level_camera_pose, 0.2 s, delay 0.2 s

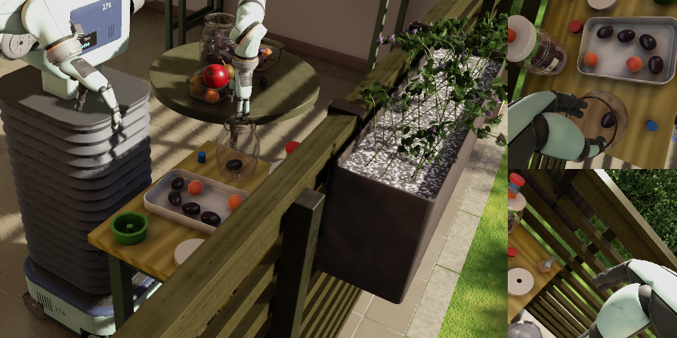R -259 558 938, 0 100 0, 86 0 -50, 81, tips 13 -10 103, 18 89 104, 3 90 105. L -6 714 1319, -34 78 53, -39 -62 68, 48, tips 14 -39 103, 19 -101 99, 3 -99 104. Base. Camera 939, 4 58 82, 100 -8 0
R435640485500600500586500450081t500500500i500500500m500500500 L499679580466578553461438568048t500500500i500500500m500500500 B500500500

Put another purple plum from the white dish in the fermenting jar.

R435640484 L494686561481591537462458582047i500500501m500501500
